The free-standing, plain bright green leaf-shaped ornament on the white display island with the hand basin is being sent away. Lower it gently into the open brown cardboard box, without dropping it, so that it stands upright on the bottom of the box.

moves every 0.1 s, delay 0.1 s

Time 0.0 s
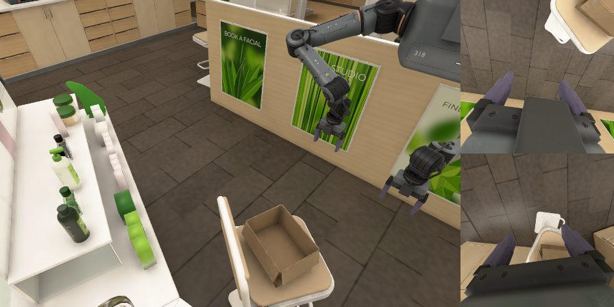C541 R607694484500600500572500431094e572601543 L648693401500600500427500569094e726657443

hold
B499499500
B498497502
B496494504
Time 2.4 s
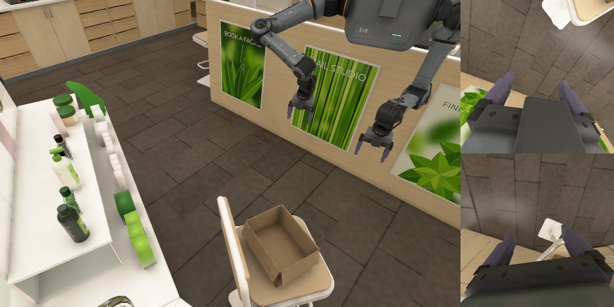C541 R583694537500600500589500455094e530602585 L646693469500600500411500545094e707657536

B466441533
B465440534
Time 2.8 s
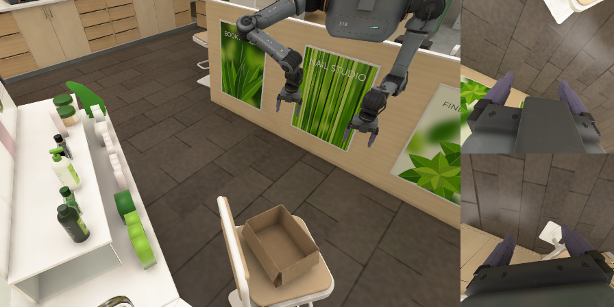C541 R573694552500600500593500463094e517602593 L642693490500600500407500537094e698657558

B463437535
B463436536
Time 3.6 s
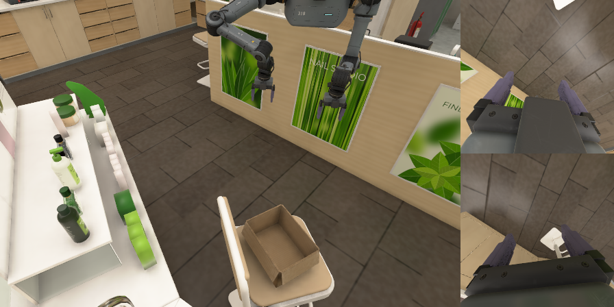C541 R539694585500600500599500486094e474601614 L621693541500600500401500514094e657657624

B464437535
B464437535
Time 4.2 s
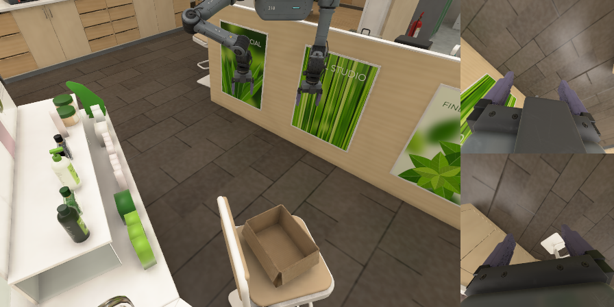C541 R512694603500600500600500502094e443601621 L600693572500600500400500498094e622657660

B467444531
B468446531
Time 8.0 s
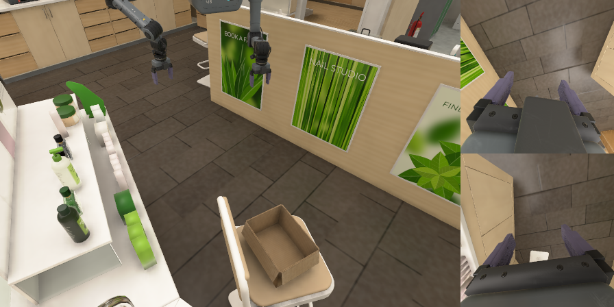C541 R394683621494600501567503574094e345577654 L544693624500600500406500466094e540657712

R450484495501487501500
R450484495501487501500e488484533
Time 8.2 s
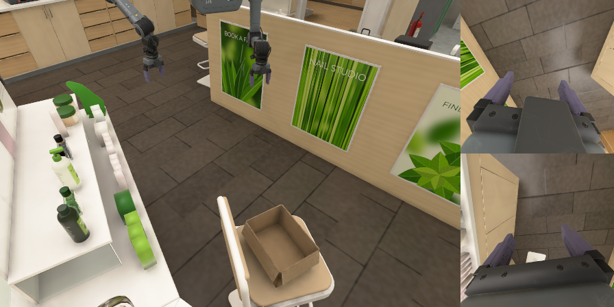C541 R383679620493600502559503581094e342572662 L544693624500600500406500466094e540657712

R450484495500487502500e491489531
R450485495500487502500e494488527
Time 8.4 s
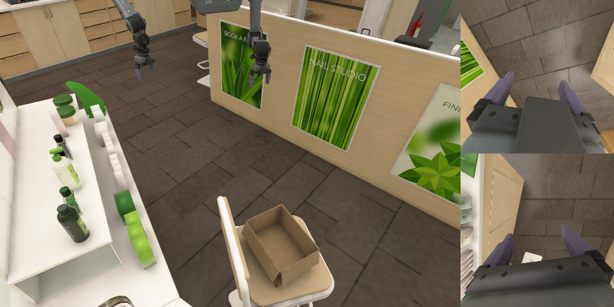C541 R375676619492600501553503585094e341571666 L544693624500600500406500466094e540657712

R449486495501487502500e496487522
R449486495501487502500e497490520
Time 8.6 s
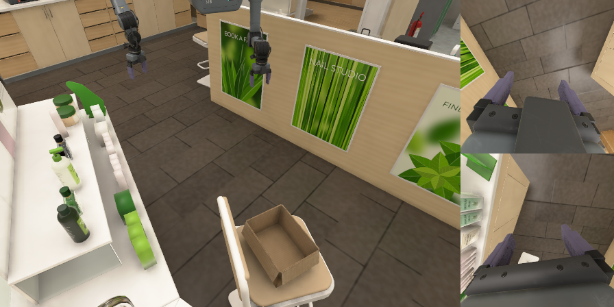C541 R361672618490600501541503591094e340567674 L544693624500600500406500466094e540657712

R449487495501487502500e498492516
R449489495501487502500e499492512
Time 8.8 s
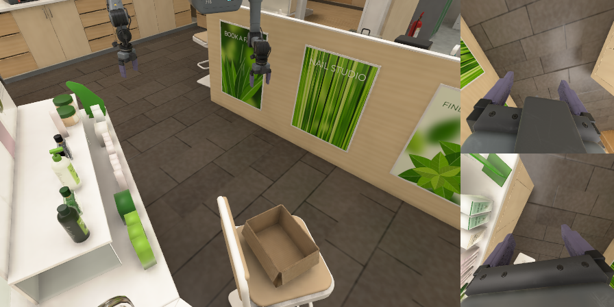C541 R349669617489599501532503595094e339565678 L544693624500600500406500466094e540657712

R448491495500487502500e500494508
R448493495500487502500e500495505
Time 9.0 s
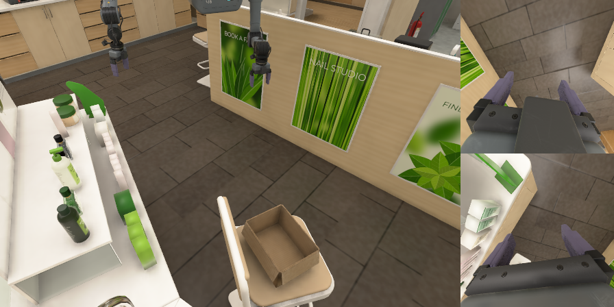C541 R338667616488599500522503597094e339564680 L544693624500600500406500466094e540657712

R448495495500486502500e500497501
R447497495501486502500e500500498
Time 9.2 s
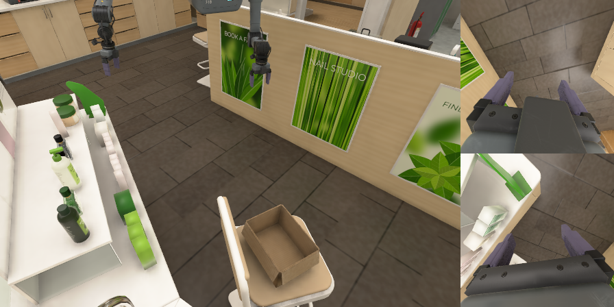C541 R326666615487599499512503599094e339563680 L544693624500600500406500466094e541656712

R447498495501487502500
R448499495500487502500
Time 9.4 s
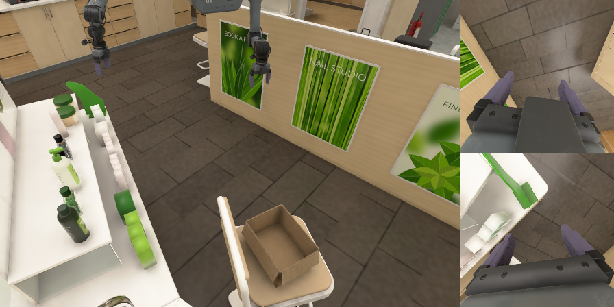C541 R314666614486599499502502600094e339563678 L544693624500600500406500466094e540656713

R448500494500487502500
R448500495501487502500
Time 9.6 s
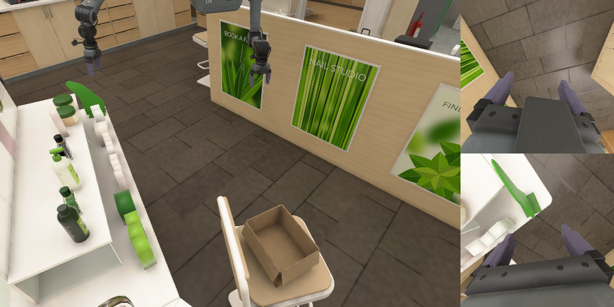C541 R302666613485599497492502600094e340564675 L544693624500600500406500466094e540656713

R450500494501487502500
R452500495500488502500
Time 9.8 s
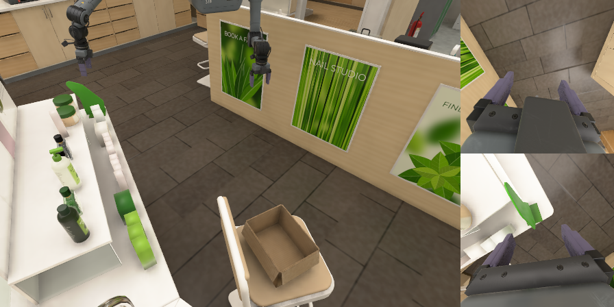C541 R294666612485599497484501599094e340565673 L544693624500600500406500466094e541656713

R460500496500490502500
R469500497500493502500
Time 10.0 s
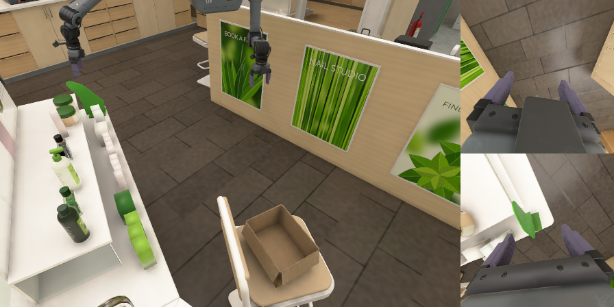C541 R282666611484599495474500597094e342570664 L544693624500600500406500466094e541656713

R484501497500496501500
R495500499
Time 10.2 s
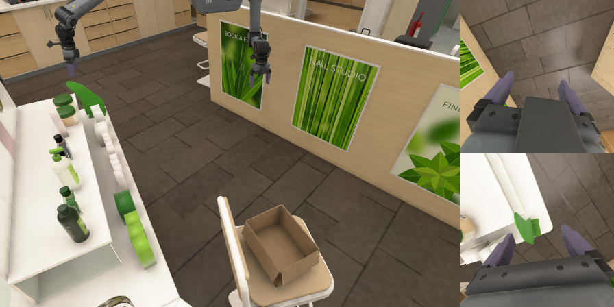C541 R278666611484599495470500596094e343572660 L544693624500600500406500466094e541656713

R499500500
hold
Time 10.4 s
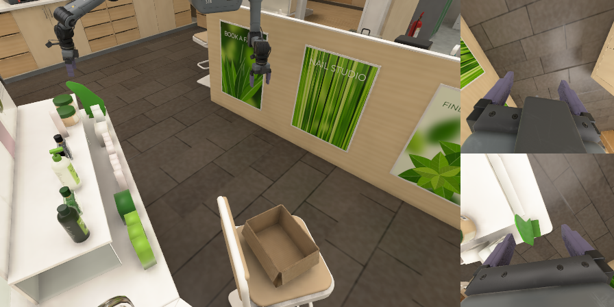C541 R277666611483598495470500596094e343572660 L544693624500600500406500466094e541656713

R501501497
R504503487499500503500
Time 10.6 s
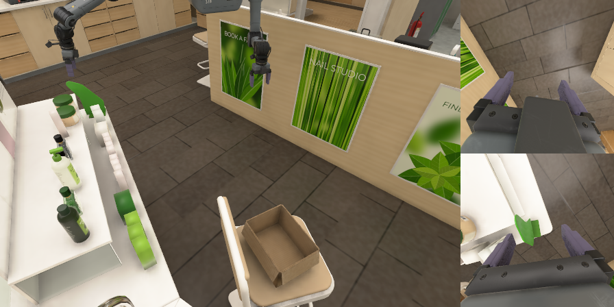C541 R277666610483598495470500596094e343573660 L544693624500600500406500466094e541656713

R506507476498500506460
R505520473497500509460
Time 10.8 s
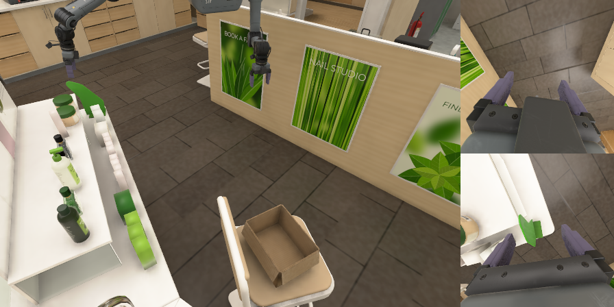C541 R279667605479598493470500595094e343574659 L544693624500600500406500466094e541656712

R502533477497501510460
R500538487498500508500
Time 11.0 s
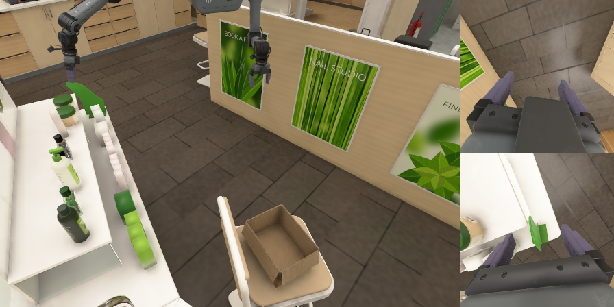C541 R279672601473596492471500596094e344575658 L544693624500600500406500466094e541656713

R498535495498500505500
R497527499499500503460
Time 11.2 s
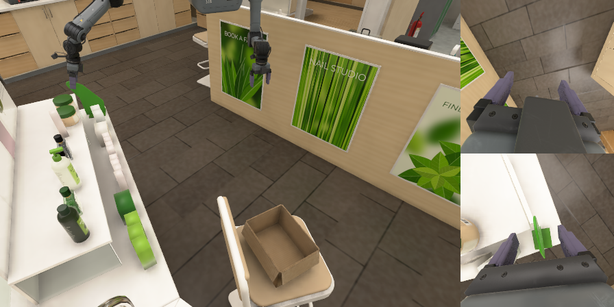C541 R279682598468594491471500596066e346580654 L544693624500600500406500466094e541656712

R498519500499500501467
R499510500
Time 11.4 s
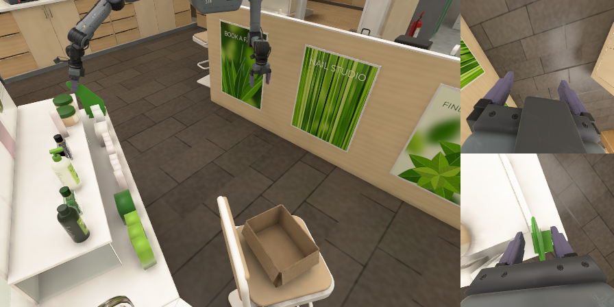C541 R278687598467594490471500596054e347583652 L544693624500600500406500466094e541656713

hold
hold
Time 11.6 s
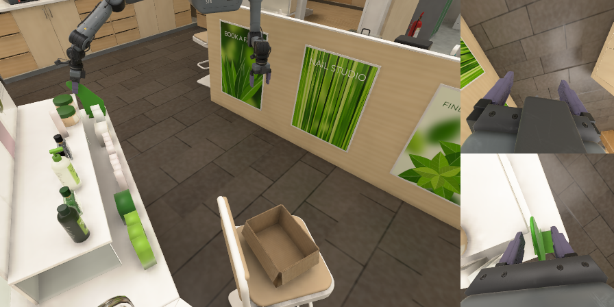C541 R278688598467594490471500596042e347584652 L544693624500600500406500466094e541656713

R500499500500500500460
R501500500500500500467
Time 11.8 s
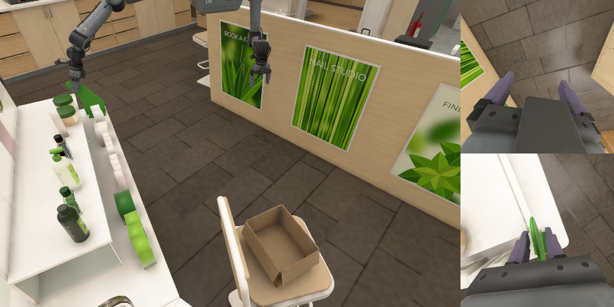C541 R278687598467594490471500596019e347584652 L544693624500600500406500466094e541656713

R500500500
hold
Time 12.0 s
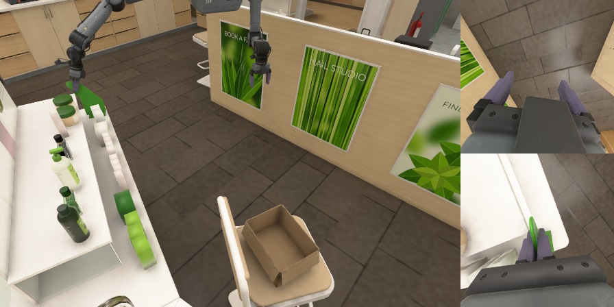C541 R278687598467594490471500596009e347584652 L544693624500600500406500466094e541656713

hold
hold
R501489501
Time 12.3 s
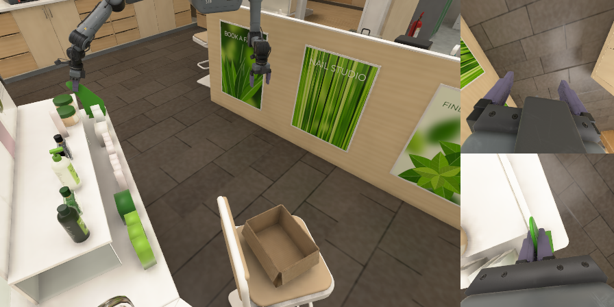C541 R278687598467594490471500596009e347584652 L544693624500600500406500466094e541656713

R504478503
R513472510
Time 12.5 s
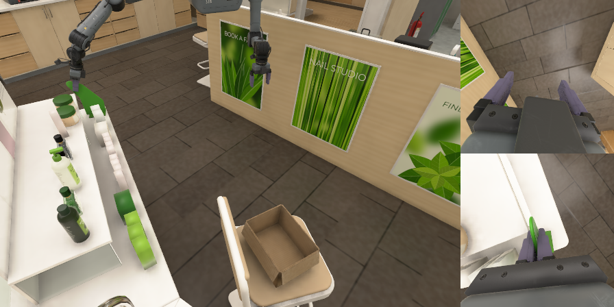C541 R279684599467594490471500596009e345579655 L544693624500600500406500466094e541656713

R525474518
R535484526e488468537
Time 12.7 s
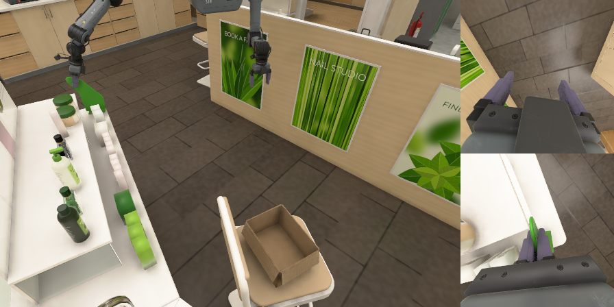C541 R283678602466594490471500596009e342571663 L544693624500600500406500466094e540656712

R542494529e492474535
R546499530e495478532
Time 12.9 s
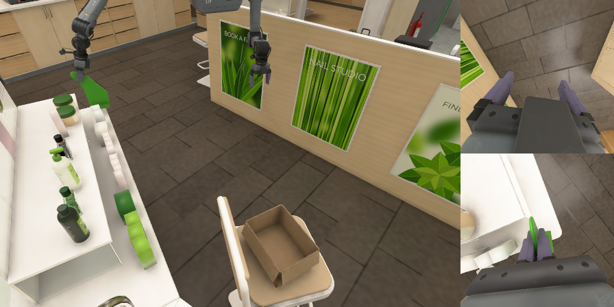C541 R288675606466594490471500596009e341567667 L544693624500600500406500466094e540656712

R546500529501499499500e497483527
R543500520501493499500
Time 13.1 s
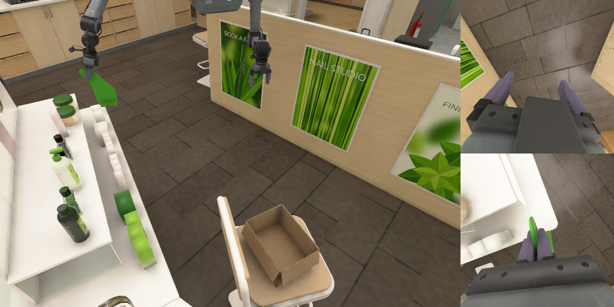C541 R301675614466594489471500596009e340560677 L544693624500600500406500466094e541656712

R540500512501486499500
R538499503500483499500
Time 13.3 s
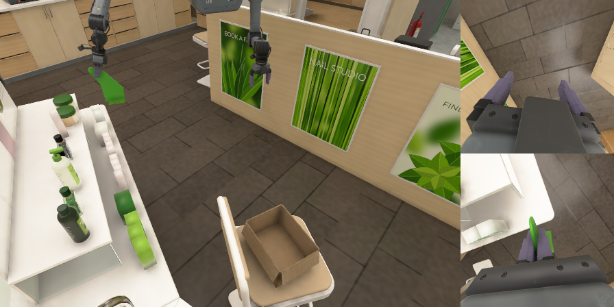C541 R311675618467594488464500593009e340557681 L544693624500600500406500466094e541656712

R537499498500482499500
R536500491500481499500
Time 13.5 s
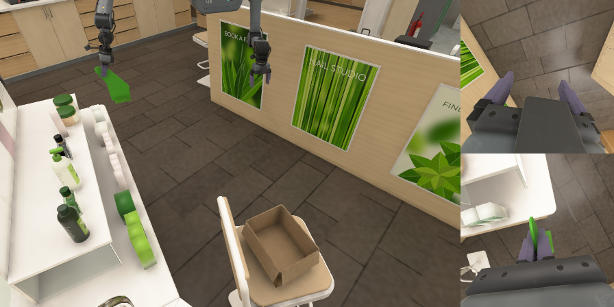C541 R319675618470594483451500587009e340556682 L544693624500600500406500466094e541656712

R535500486500481500500
R534500481500481499500
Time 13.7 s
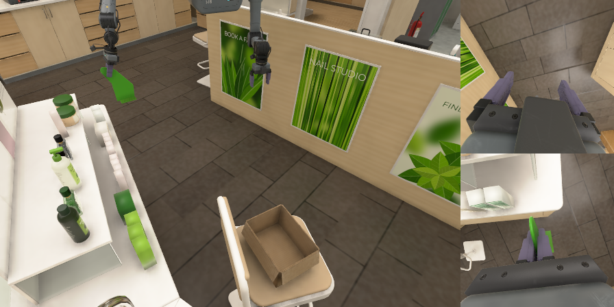C541 R327675615472594479439500579009e340555681 L544693624500600500406500466094e541656712

R532499478500481499500
R530499477500482499500e499510492
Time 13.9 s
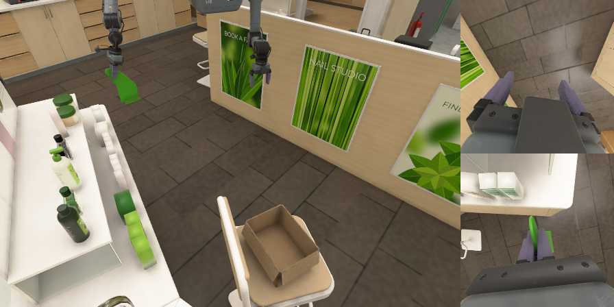C541 R334675611476594475428500569009e340556679 L544693624500600500406500466094e541656712

R530499475500482500500
R529499475500481500500
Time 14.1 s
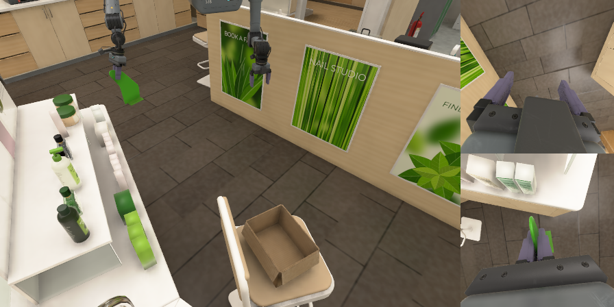C541 R341675606480594472419500559009e340559677 L544693624500600500406500466094e541656712

R529500476500481499500
R530500476500482499500
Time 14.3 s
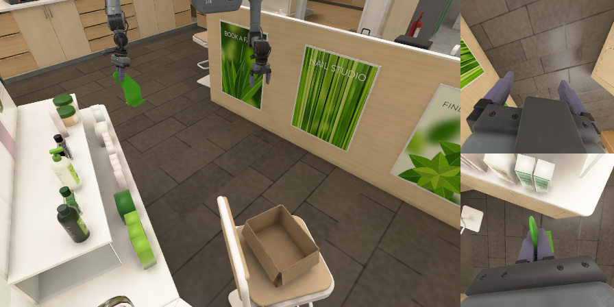C541 R347675600484594470411500546009e340561674 L544693624500600500406500466094e541656712

R530499476500482500500
R530499476500481500500
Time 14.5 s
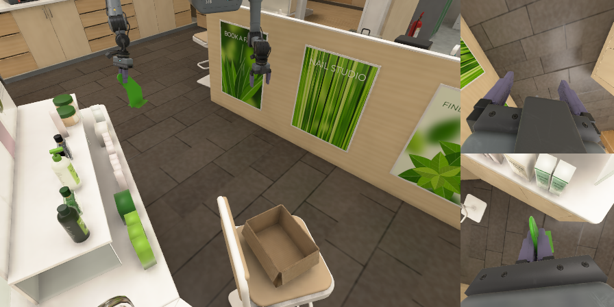C541 R354675594489594468406500533009e341563671 L544693624500600500406500466094e541656712

R530499476500481500500
R530499476500482500500
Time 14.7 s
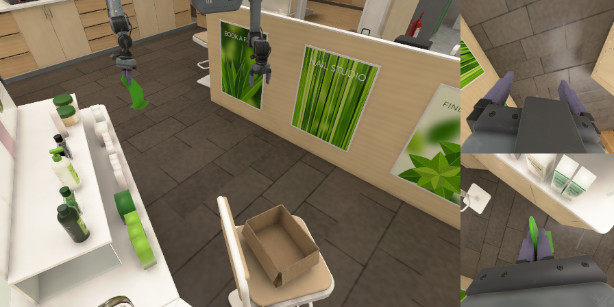C541 R361675589494594466402500518009e341566667 L544693624500600500406500466094e541656712

R529499476500482499500
R527499478500483499500
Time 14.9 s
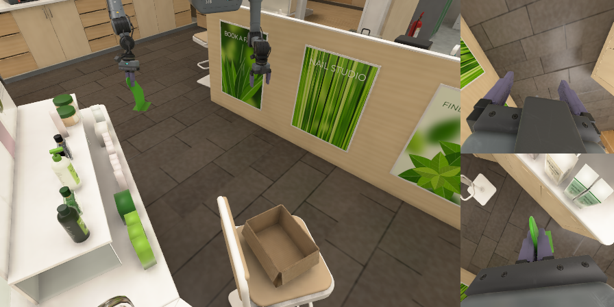C541 R367675584498594466400500504009e342569663 L544693624500600500406500466094e541656712

R523499482500485500500
R514499489500491500500
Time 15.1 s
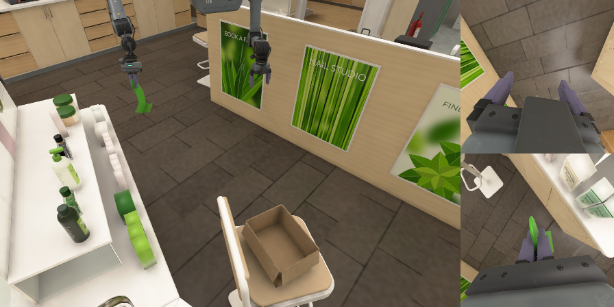C541 R373675579503594466400500492009e343571660 L544693624500600500406500466094e541656712

hold
R500500500
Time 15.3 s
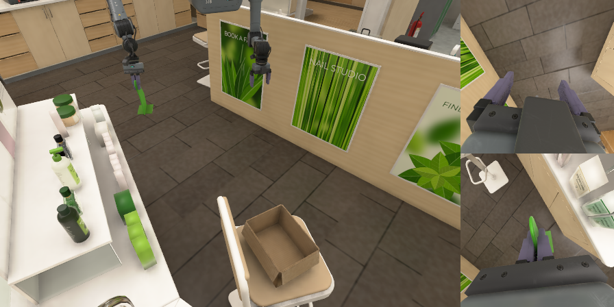C541 R375675577505594466401500486009e343572659 L544693624500600500406500466094e541656712

hold
hold
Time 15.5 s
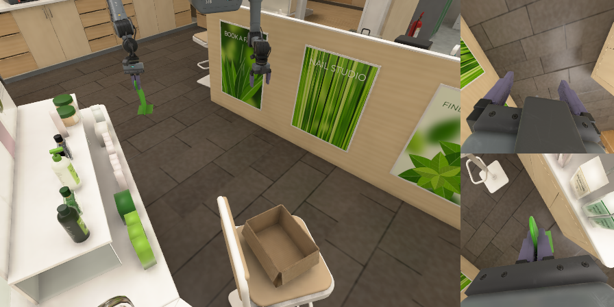C541 R375675577505594466401500486009e343572659 L544693624500600500406500466094e541656712

hold
B501501500
